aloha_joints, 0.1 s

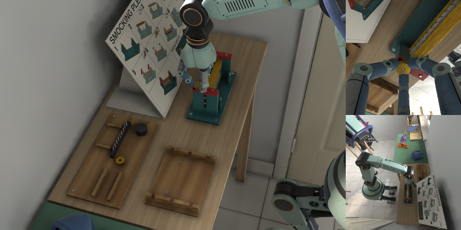R joints 3 4 99 1 64 170, 445 -21 111, -1 0 -100, -99 -12 1, 18, tips 0 -17 146, 15 7 146, -14 9 146. Torso joints 81. Base. Camera 171 927 1051, 24 -64 -73, -95 -31 -4
[0.054, 0.075, 1.726, 0.018, 1.121, 2.963, 0.13, 0.000, -0.017, 0.146, 0.015, 0.007, 0.146, -0.014, 0.009, 0.146, 0.081, 0.000, 0.000, 0.000]

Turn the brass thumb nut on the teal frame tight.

[0.054, 0.073, 1.722, 0.017, 1.126, 2.955, 0.02, 0.000, -0.007, 0.142, 0.002, 0.003, 0.140, 0.000, -0.001, 0.138, 0.081, 0.000, 0.000, 0.000]
